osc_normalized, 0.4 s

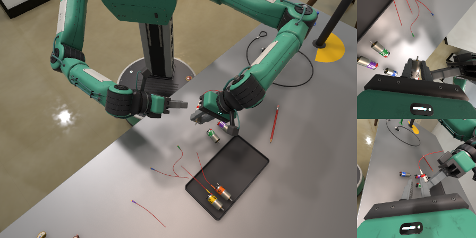R 587 248 149, -38 80 -47, 50 60 62, 20. L 617 307 123, 1 -58 -82, 3 -82 58, 24. Camera 1028 307 814, -50 -8 -86, -15 99 0

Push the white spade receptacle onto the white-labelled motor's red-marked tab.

[0.133, -0.095, -0.005, -0.210, 0.136, -0.358, 0.63, 0.174, 0.179, 0.001, 0.225, 0.003, 0.296, 1.00]
